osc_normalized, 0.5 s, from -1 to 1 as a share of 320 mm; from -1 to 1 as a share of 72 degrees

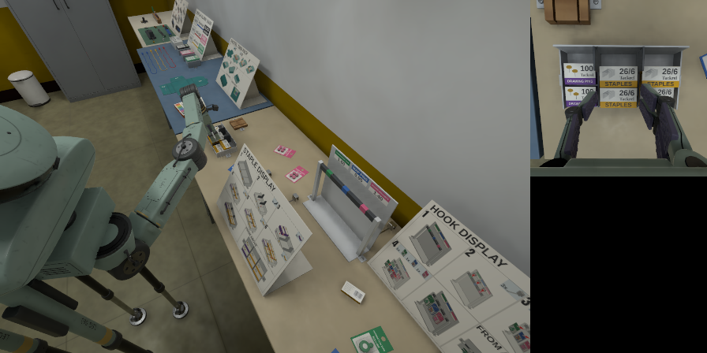R 439 684 64, 23 8 -97, 37 -93 0, 69. Base. Camera 601 -372 847, 6 68 -73, 99 -11 -2

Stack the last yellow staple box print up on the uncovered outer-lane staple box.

[-0.031, -0.264, 0.189, 0.071, 0.035, -0.064, 0.03, 0.000, 0.000, 0.000]
